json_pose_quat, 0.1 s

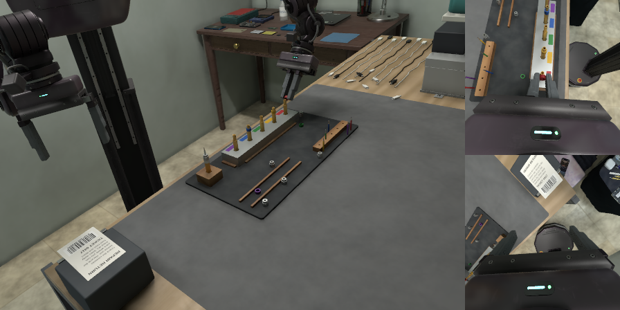R 460 -52 221, 16 7 -99, -16 -98 -10, 110. L 220 503 87, 32 -54 -78, -86 -51 0, 12. Base. Camera 1133 91 539, -82 20 -54, 31 94 -13
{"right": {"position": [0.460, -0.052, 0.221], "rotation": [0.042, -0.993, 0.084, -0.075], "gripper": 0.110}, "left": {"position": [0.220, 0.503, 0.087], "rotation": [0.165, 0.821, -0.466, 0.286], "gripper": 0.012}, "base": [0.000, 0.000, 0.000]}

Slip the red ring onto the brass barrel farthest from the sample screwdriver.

{"right": {"position": [0.460, -0.053, 0.221]}, "left": {"position": [0.222, 0.499, 0.087], "rotation": [0.149, 0.831, -0.470, 0.258], "gripper": 0.000}}
